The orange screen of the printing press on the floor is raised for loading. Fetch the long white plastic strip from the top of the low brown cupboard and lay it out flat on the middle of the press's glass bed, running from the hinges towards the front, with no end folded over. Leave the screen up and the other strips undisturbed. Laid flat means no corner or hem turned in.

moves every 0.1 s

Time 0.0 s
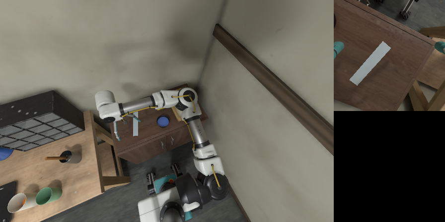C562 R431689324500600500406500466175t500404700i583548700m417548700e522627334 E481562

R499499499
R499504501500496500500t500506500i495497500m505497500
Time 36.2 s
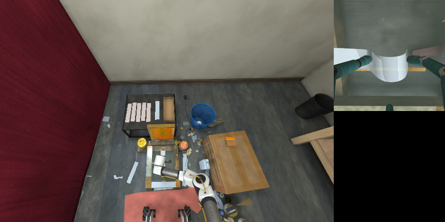C562 R486831277500600500454500411099t500454706i539523706m434539700e551704239 E500562

Rt500488500i511506500
Rt500488499i511506499
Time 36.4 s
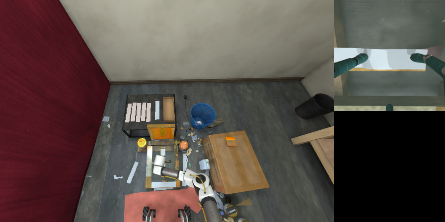C562 R486831277500600500454500411110t500446706i546526706m434539700e551704239 E500562

Rt500488499i511506499
Rt500488499i511506499
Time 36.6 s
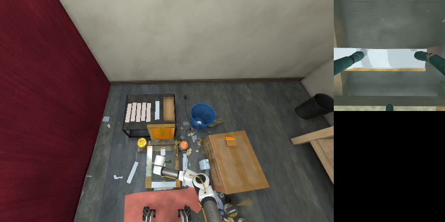C562 R486831277500600500454500411120t500438705i553530705m434539700e551704239 E500562

Rt500488498i511506498
R500493499t500488498i511507498
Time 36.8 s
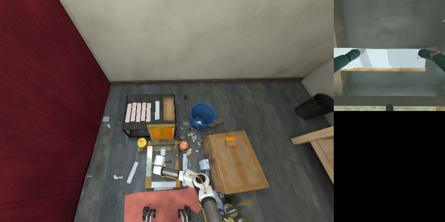C562 R486831277500600500454500411130t500431705i560534705m434539700e552704239 E500562

R501484499t500488498i511507498
R502471499t500488497i510506497
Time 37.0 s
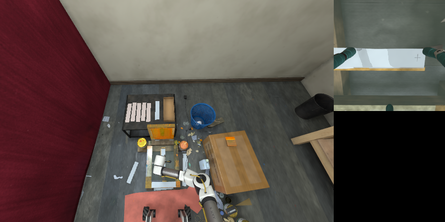C562 R486830276500600500454500411141t500423703i567538703m434539700e553704239 E500562

R503457499t500488497i510506497e523480515
R505448500t500490498i509505498e528475518
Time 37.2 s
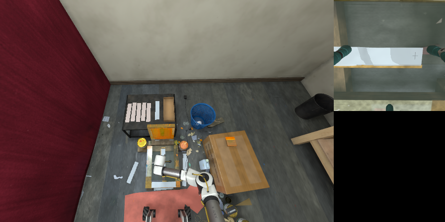C562 R487824277499600500454500411151t500415701i573542701m434539700e557701241 E500562

R507442500i505503499
R509441500t500495499i504502499
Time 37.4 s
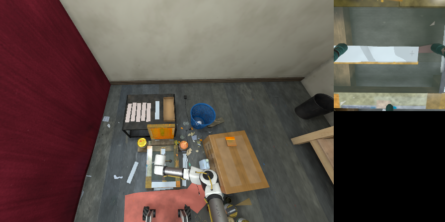C562 R488815277499600501454500411159t500409700i578545700m434539700e562697244 E500562

R511441500i503502499
R513441501t500497499
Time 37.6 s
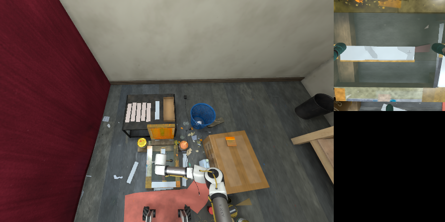C562 R489806277499600501454500411161t500407700i579546700m434539700e567693246 E500562

R515441501
R516445502
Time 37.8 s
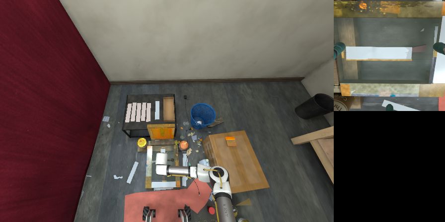C562 R491797277499600501454500411163t500406699i581547699m434539700e572689248 E500562

R515451502e523473508
R512463502i501500500
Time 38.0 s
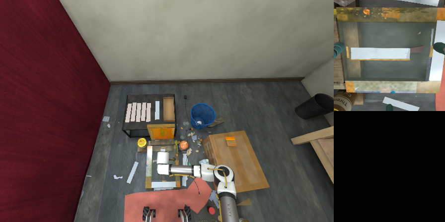C562 R494789278499600501454500411163t500406699i581547699m434539700e576684249 E500562

R508477500
hold
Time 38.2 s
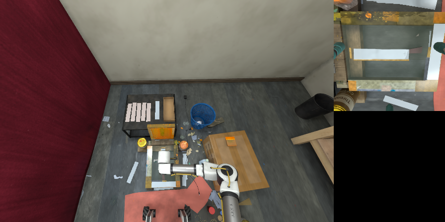C562 R496785278499600501454500411164t500406699i582547699m434539700e579682250 E500562

hold
R500497500500500499500
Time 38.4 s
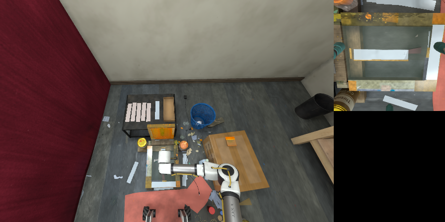C562 R496784278499600500454500411164t500406699i582547699m434539700e579681250 E500562

hold
hold
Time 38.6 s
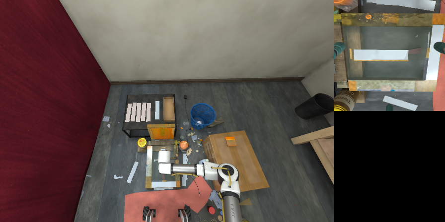C562 R496783278500600500454500411164t500406699i582547699m434539700e579681251 E500562

hold
hold
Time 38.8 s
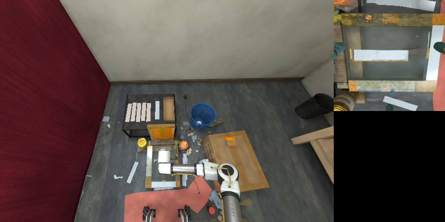C562 R496783278500600500454500411164t500406699i582547699m434539700e579681251 E500562

hold
hold
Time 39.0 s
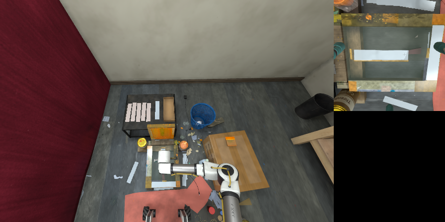C562 R496783278500600500454500411164t500406699i582547699m434539700e579681251 E500562

hold
hold
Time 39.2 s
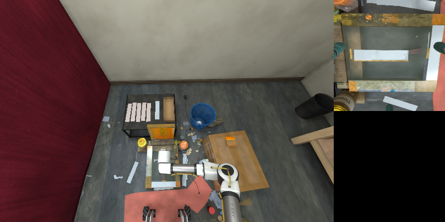C562 R496783278500600500454500411164t500406699i582547699m434539700e579681251 E500562

hold
hold
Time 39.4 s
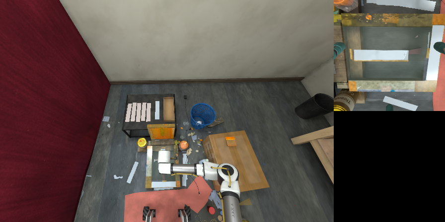C562 R496783278500600500454500411164t500406699i582547699m434539700e579681251 E500562

done
